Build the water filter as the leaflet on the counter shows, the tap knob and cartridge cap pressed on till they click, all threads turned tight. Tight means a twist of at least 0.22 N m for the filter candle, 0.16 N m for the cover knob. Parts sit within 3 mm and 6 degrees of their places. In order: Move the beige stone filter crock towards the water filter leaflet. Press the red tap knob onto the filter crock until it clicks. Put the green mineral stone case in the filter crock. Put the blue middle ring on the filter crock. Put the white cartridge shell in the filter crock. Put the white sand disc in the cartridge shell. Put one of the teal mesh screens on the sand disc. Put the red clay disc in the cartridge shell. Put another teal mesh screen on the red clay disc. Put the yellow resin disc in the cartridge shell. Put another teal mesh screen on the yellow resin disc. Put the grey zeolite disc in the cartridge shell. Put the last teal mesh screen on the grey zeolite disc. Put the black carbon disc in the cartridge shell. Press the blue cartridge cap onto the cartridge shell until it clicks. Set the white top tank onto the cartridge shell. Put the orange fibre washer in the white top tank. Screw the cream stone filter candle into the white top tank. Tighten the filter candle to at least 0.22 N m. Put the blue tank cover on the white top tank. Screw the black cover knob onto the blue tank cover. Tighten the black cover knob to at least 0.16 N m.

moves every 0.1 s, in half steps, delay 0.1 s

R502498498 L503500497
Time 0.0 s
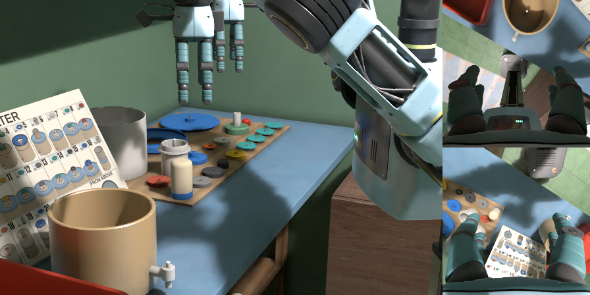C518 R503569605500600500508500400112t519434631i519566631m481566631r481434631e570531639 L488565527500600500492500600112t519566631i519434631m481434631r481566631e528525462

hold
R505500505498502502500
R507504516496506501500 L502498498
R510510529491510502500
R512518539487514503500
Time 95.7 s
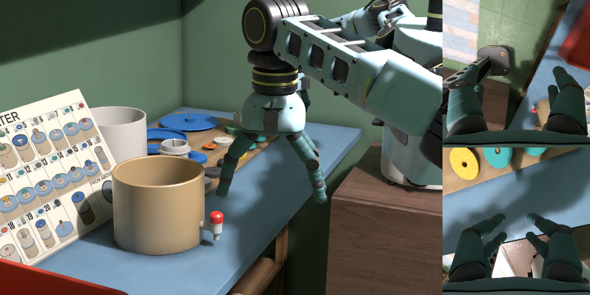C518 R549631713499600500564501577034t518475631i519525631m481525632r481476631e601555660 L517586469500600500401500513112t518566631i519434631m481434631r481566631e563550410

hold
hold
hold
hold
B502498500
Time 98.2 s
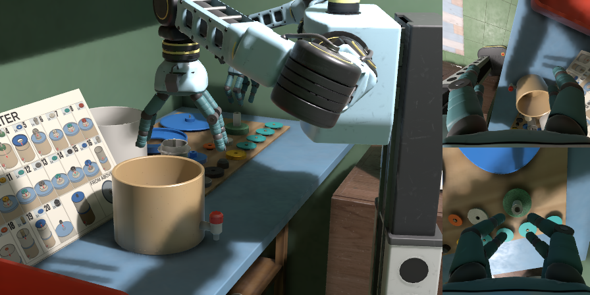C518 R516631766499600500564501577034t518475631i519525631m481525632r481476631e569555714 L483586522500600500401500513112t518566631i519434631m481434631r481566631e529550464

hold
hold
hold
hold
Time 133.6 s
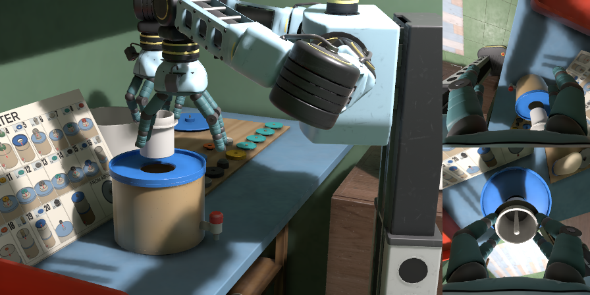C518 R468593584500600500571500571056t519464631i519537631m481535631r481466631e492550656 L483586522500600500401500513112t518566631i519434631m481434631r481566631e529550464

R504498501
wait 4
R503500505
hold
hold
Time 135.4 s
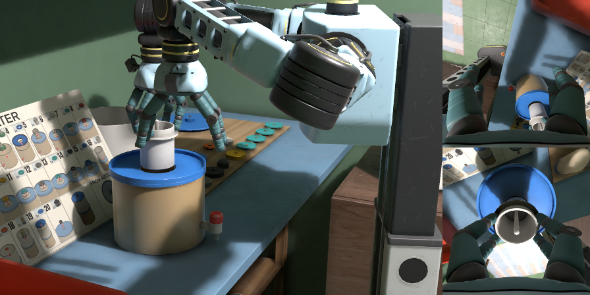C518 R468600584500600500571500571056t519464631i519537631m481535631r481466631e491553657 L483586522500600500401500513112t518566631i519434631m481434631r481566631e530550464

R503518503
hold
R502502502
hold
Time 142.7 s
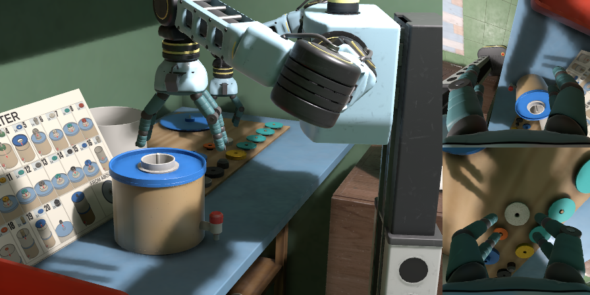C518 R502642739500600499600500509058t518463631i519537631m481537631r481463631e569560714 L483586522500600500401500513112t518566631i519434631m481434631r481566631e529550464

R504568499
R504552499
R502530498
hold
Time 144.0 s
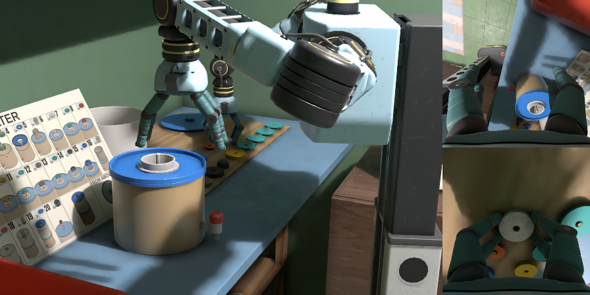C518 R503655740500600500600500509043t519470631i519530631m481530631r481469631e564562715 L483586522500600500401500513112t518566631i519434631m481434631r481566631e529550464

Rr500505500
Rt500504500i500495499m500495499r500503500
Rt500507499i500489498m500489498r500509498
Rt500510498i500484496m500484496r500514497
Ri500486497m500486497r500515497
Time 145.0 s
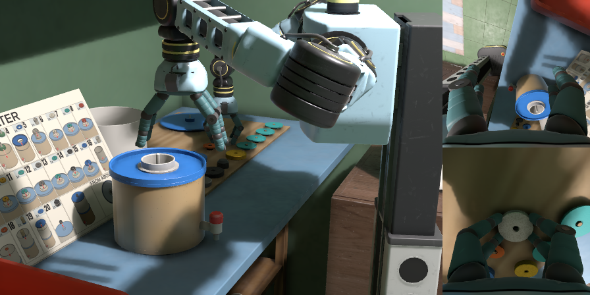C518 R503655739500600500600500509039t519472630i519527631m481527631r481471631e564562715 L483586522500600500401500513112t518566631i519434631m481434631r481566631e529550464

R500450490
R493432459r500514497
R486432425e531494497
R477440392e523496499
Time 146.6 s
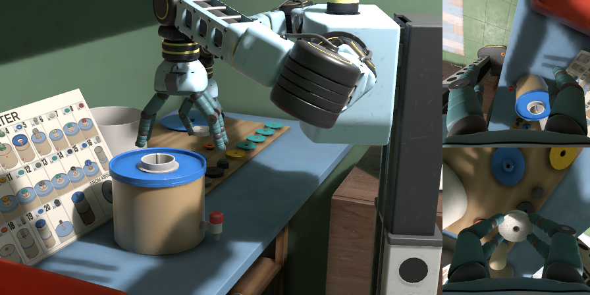C518 R487626672500600501600499509037t519475630i519527631m481525630r481471631e552563715 L483586522500600500401500513112t518566631i519434631m481434631r481566631e529550464

R470458360e376492466
R472458361
R470458360
R470458360
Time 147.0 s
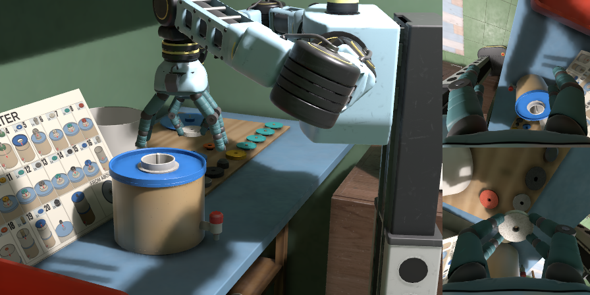C518 R482620650501600501600499509036t519475630i519527631m481524630r481471631e533562710 L483586522500600500401500513112t518566631i519434631m481434631r481566631e529550464

R470458360498500502500
R472460361
R472460359
R472462359
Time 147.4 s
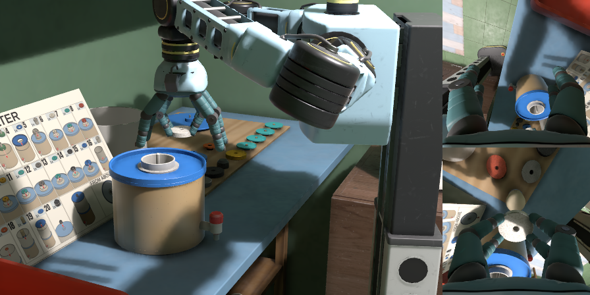C518 R477613627501600501600499509036t519475630i519527631m481524630r481471631e513561697 L483586522500600500401500513112t518566631i519434631m481434631r481566631e529550464

R470464358
R470468358e427478377
R470472360
R473478371
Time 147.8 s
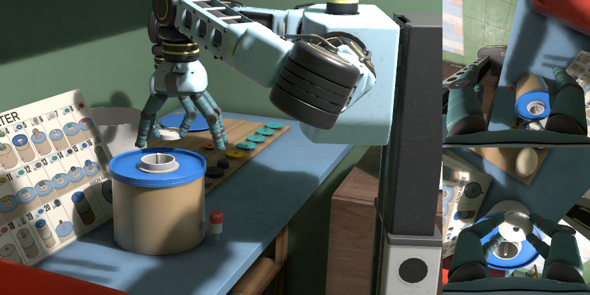C518 R472608605501600501600499509036t519475630i519527631m481524630r481471631e498558679 L483586522500600500401500513112t518566631i519434631m481434631r481566631e529550464

R478482389
R483488418
R489492448
R493496474
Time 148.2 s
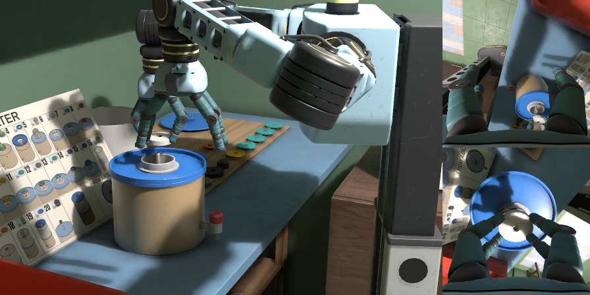C518 R468605587501600501600499509036t519475630i519527631m481524630r481471631e492556660 L483586521500600500401500513112t518566631i519434631m481434631r481566631e530550464

hold
hold
hold
R502500500
hold
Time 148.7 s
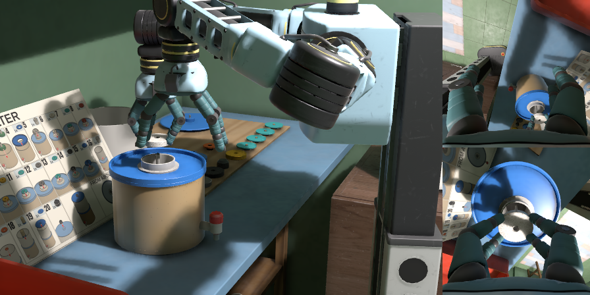C518 R468605584500600500600500509036t519475630i519527631m481524630r481471631e491555657 L483586522500600500401500513112t518566631i519434631m481434631r481566631e530550464

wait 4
R503498505
R505498507
hold
hold
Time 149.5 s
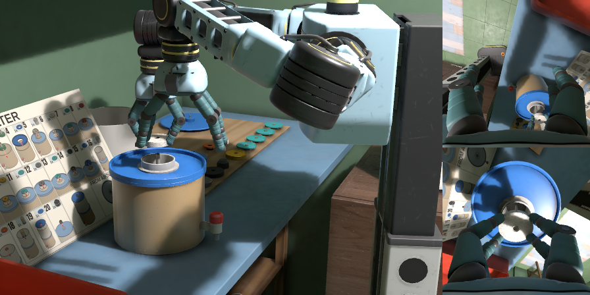C518 R468605585500600500600500509036t519475630i519527631m481524630r481471631e491555657 L483586522500600500401500513112t518566631i519434631m481434631r481566631e530550464

hold
hold
R502516500
R502532500t500503500i501487497m501494499r501514497
R502540500
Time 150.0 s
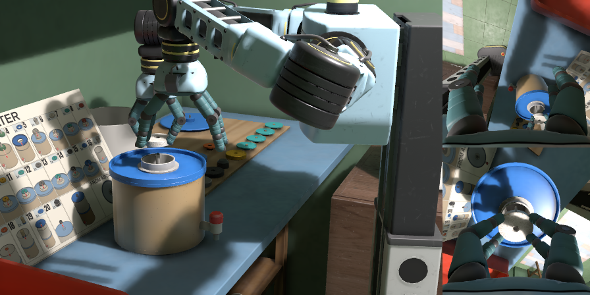C518 R468605585500600500600500509036t519475630i519527631m481524630r481471631e491556658 L483586522500600500401500513112t518566631i519434631m481434631r481566631e530550464

R502536500i501487497m501494499r501514497
R502530500i501487496r501514496
R503526503i501490498m501495499r501510498
R503518503t500501499i500497499m500498499r500504499
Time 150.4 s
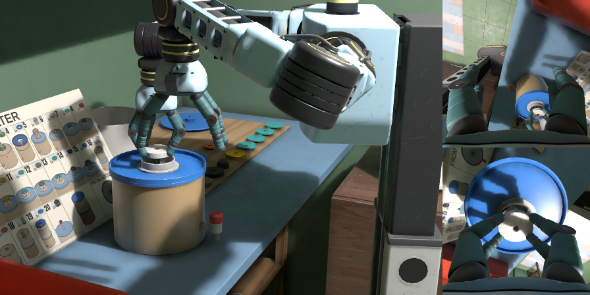C518 R468611585500600500600500509037t519475630i519527631m481524631r481471631e491558658 L483586522500600500401500513112t518566631i519434631m481434631r481566631e530550464

Rt500499500i500501500m500501500r500499500
Rt500497500i500503500m500502500r500496500
Rt500496500i500505500m500504500r500494500
Rt499493500i500506500m500507500r500493500
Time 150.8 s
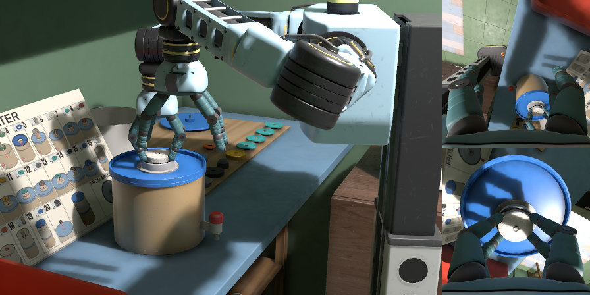C518 R468613585500600500600500509041t519472631i519529631m481527631r481470631e491559658 L483586522500600500401500513112t518566631i519434631m481434631r481566631e530550464

Rt499493500m500508500r500495500
Rt499493501i500502500m500507500r500499500
Rt500498500m500503500r500502500
Rt500501500m500500501
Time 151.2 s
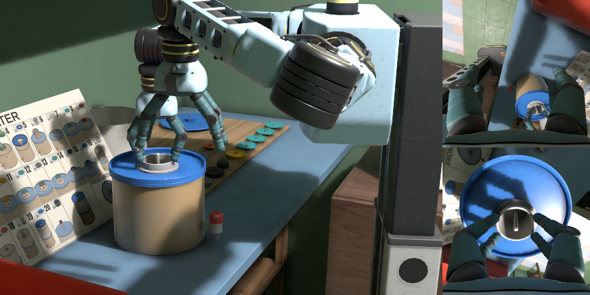C518 R468614585500600500600500509053t518465631i519534631m481534631r481464631e491560658 L483586522500600500401500513112t518566631i519434631m481434631r481566631e530550464

Rt500502500m500499500
hold
Rm500499500
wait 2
R505474507
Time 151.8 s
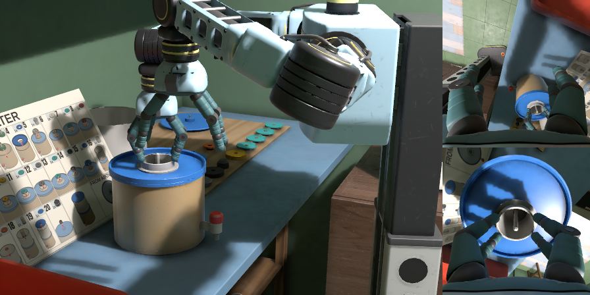C518 R468614585500600500600500509052t518466631i519534631m481534631r481466631e491559658 L483586522500600500401500513112t518566631i519434631m481434631r481566631e530550464

R508454518t500497500i500503500m500503500r500497500
R521456554
R535476592502500500500
R545498619
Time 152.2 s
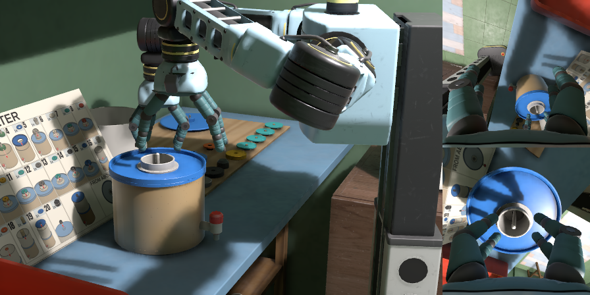C518 R469608589500600500600500509056t518464631i519536631m481536631r481464631e492557661 L483586521500600501401500513112t518566631i519434631m481434631r481566631e530550464

R551510632
R552518636
R554522635
R554526635
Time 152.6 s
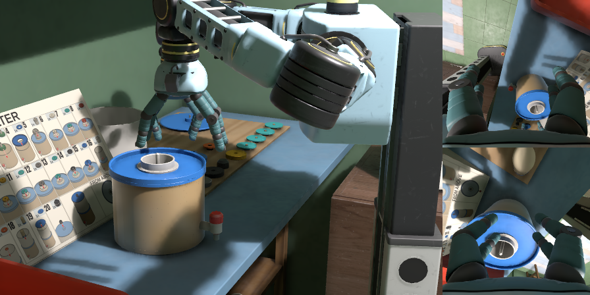C518 R476610609499600500600501509057t518463631i519537631m481537631r481463631e499558680 L483586522500600501401500513112t518566631i519434631m481434631r481566631e530550464

R554528635
R552530634
R552532634
R553534633
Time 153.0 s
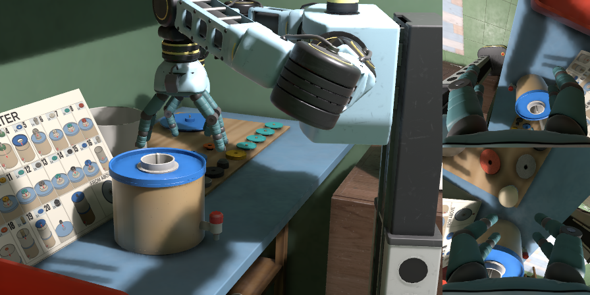C518 R484614631499600500600501509057t518463631i519537631m481537631r481463631e514561698 L483586522500600501401500513112t518566631i519434631m481434631r481566631e530550464

R555534633500500498500
R555534633
R555534633
R553534633
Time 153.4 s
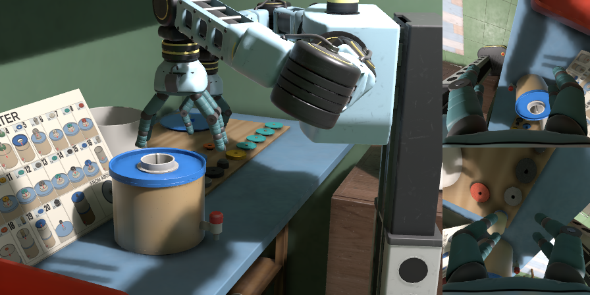C518 R492620652499600499600501509057t518463631i519537631m481537631r481463631e536562711 L483586522500600501401500513112t518566631i519434631m481434631r481566631e530550464

R553534633
R551534632
R553534633e628488494
R553534631e616488485
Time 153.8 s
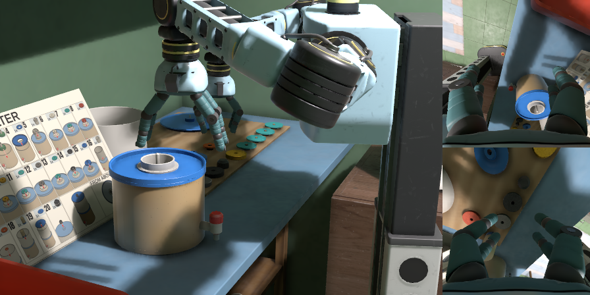C518 R499625673499600499600501509057t518463631i519537631m481537631r481463631e561561715 L483586522500600501401500513112t518566631i519434631m481434631r481566631e530550464

R553532631e603494480
R551532630
R551532630
R553534631
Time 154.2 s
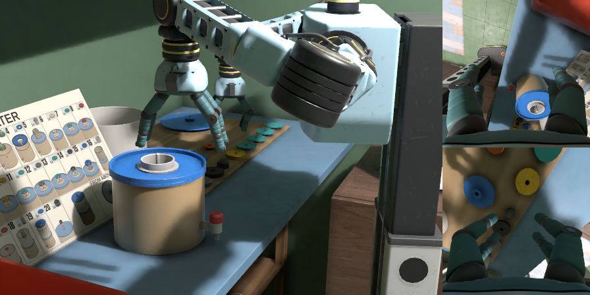C518 R507631694500600499600501509057t518463631i519537631m481537631r481463631e578559712 L483586522500600500401500513112t518566631i519434631m481434631r481566631e529549464

R551534630
R550530626e534496485
R546528617e523500489
R537522592
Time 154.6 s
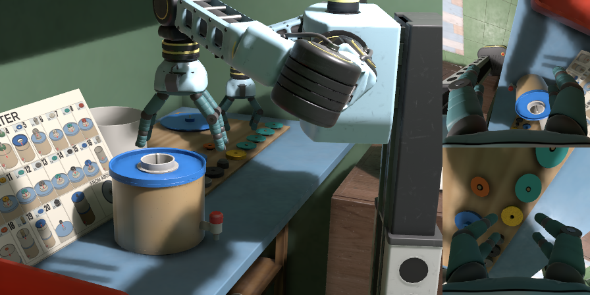C518 R515636715500600499600500509057t518463631i519537631m481537631r481463631e587558709 L483586522500600500401500513112t518566631i519434631m481434631r481566631e529549464

R528516566
R516508538
R510504521
hold
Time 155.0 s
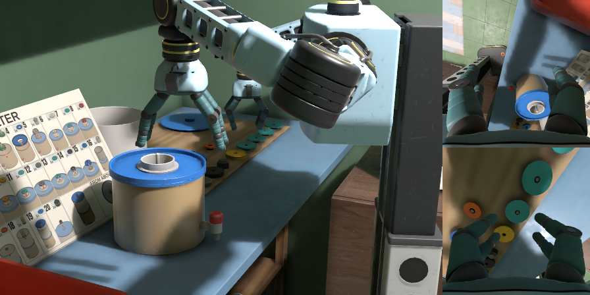C518 R519639726500600500600500509057t518463631i519537631m481537631r481463631e589558708 L483586522500600500401500513112t518566631i519434631m481434631r481566631e529550464

hold
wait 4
R500498498
R501498496
hold
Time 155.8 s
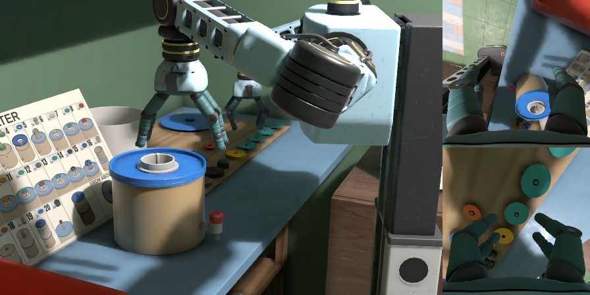C518 R519639726500600500600500509057t518463631i519537631m481537631r481463631e589558708 L483586522500600500401500513112t518566631i519434631m481434631r481566631e529550464

R501498496
hold
hold
R502520498
R504542499
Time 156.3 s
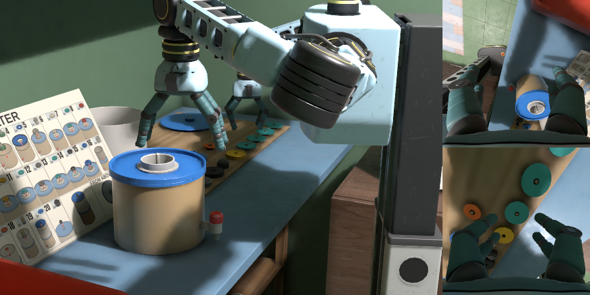C518 R519639726500600500600500509057t518463631i519537631m481537631r481463631e589558708 L483586522500600500401500513112t518566631i519434631m481434631r481566631e529550464

R504564499
R504574499
R504568499500500500500
R504554499
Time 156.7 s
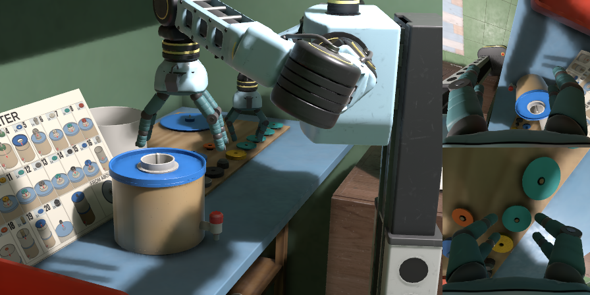C518 R519649726500600500600500509057t518463631i519537631m481537631r481463631e586558710 L483586522500600500401500513112t518566631i519434631m481434631r481566631e529550464

R502532498
R502514498
hold
Rt500505500i500495500m500495500r500505500
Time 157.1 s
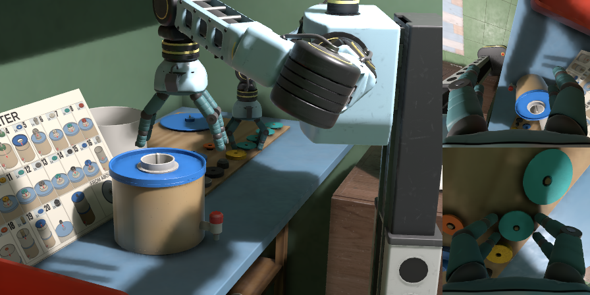C518 R519654726500600500600500509057t518463631i519537631m481537631r481463631e582559711 L483586522500600500401500513112t518566631i519434631m481434631r481566631e529550464

hold
Rt500505500i500495500m500495500r500505500
Rt500505500i500495500m500495500r500505500
Rt500505500i500495500m500495500r500505500
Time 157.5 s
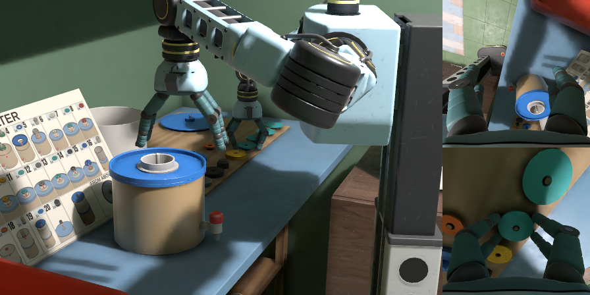C518 R519654726500600500600500509048t518468631i519532631m481533631r481468631e582559711 L483586522500600500401500513112t518566631i519434631m481434631r481566631e529550464

Rt500505500i500495500m500495500r500505500
Rt500499500i500499500m500495500r500501500
Rt500502499i500495499m500495499r500504499
Rt500506499i500490498m500491498r500509498
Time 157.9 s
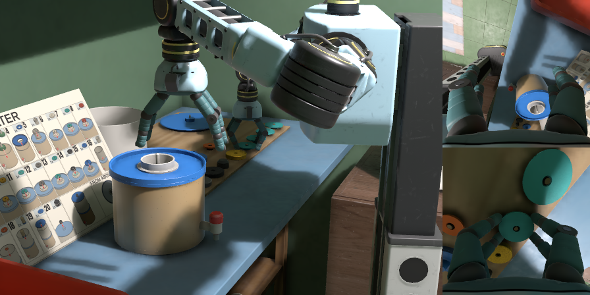C518 R519654726500600500600500509044t518470631i519530631m481529631r481470631e582559711 L483586522500600500401500513112t518566631i519434631m481434631r481566631e529550464

Rt500510498i500486497m500487497r500514497
hold
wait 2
R501472496e515506495
R497448487
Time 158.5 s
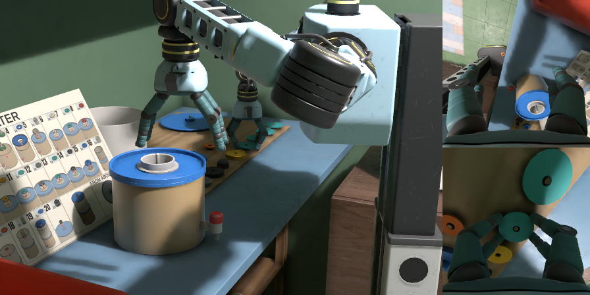C518 R519654726500600500600500509040t519472630i519528631m481528631r481472631e582559711 L483586522500600500401500513112t518566631i519434631m481434631r481566631e529550464

R484432453
R473434418
R461442389
R454448373
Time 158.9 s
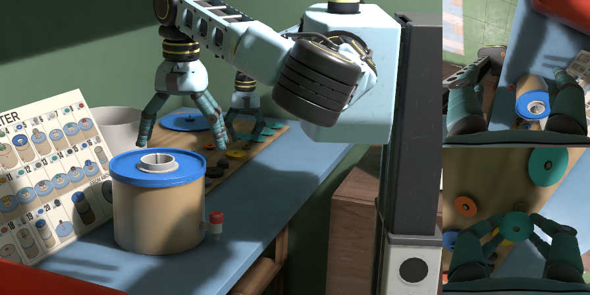C518 R517645718500600500600500509040t519472630i519528631m481528631r481472631e586559709 L484586522500600500401500513112t518566631i519434631m481434631r481566631e529549464

R452454366e464508515
R451456362e449516519
R451456362
R451454360
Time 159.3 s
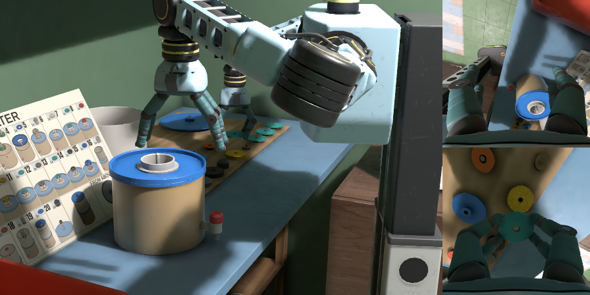C518 R509637697500600501600500509040t519472630i519528631m481528631r481472631e581559711 L483586522500600500401500513112t518566631i519434631m481434631r481566631e529549464

R451454362
R451454362
R453456362
R453456362
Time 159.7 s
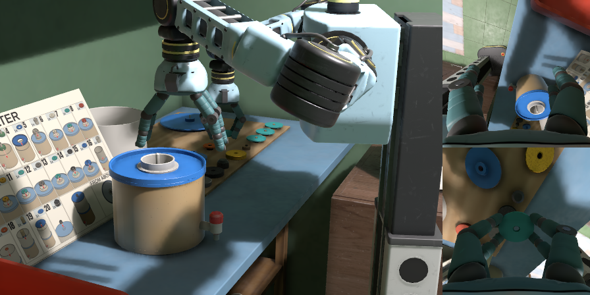C518 R500630675500600501600500509040t519472630i519528631m481528631r481472631e567561715 L483586522500600500401500513112t518566631i519434631m481434631r481566631e529549464

R453454361
R451454362
R451454362e340496454
R451456362e345488441
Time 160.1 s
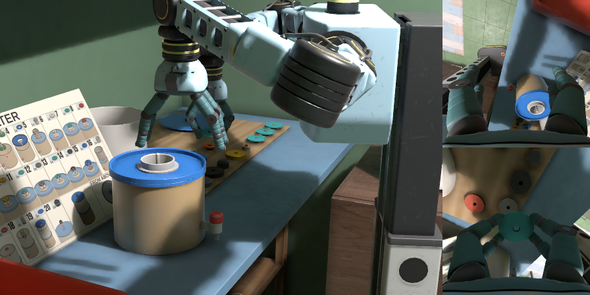C518 R493623653500600501600500509040t519472630i519528631m481528631r481472631e544562713 L483586522500600500401500513112t518566631i519434631m481434631r481566631e529549464

R453456362
R453456362
R453458362
R451460362
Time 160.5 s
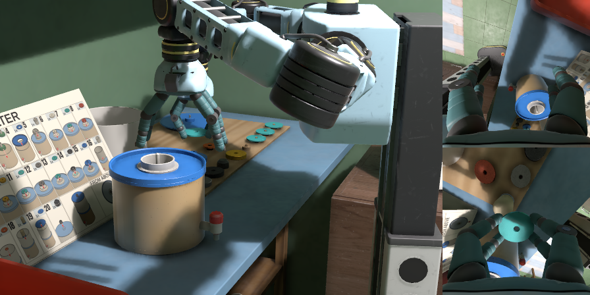C518 R484616631500600501600500509040t519472630i519528631m481528631r481472631e519561702 L483586522500600500401500513112t518566631i519434631m481434631r481566631e529550464

R451464360
R451464360
R451468360
R451472362e437476367
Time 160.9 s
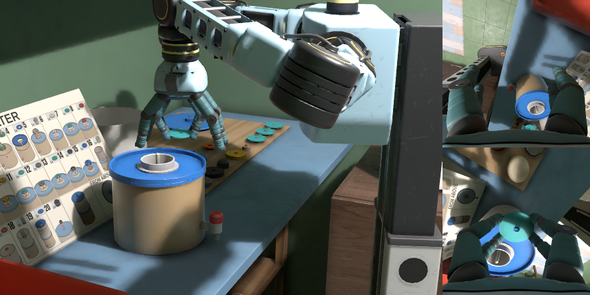C518 R476610609501600501600499509040t519472630i519528631m481528631r481472631e501558684 L483586522500600500401500513112t518566631i519434631m481434631r481566631e529550464

R456476376e452478375
R462480393e467486392
R472486424
R482492453
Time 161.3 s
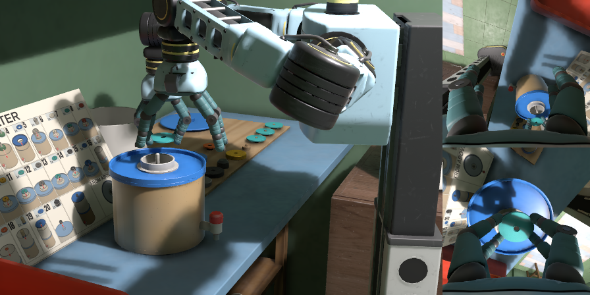C518 R469606589501600501600499509040t519472630i519528631m481528631r481472631e493555663 L483586522500600500401500513112t518566631i519434631m481434631r481566631e530550464

R491496477
R496498491
R498498498500500502500
hold
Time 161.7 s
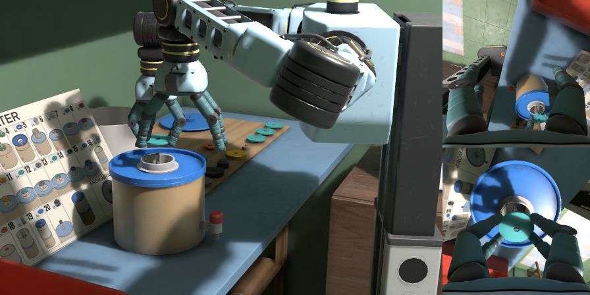C518 R468606584501600500600499509040t519472630i519528631m481528631r481472631e491555657 L483586522500600500401500513112t518566631i519434631m481434631r481566631e529549464

hold
hold
hold
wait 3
R503498505
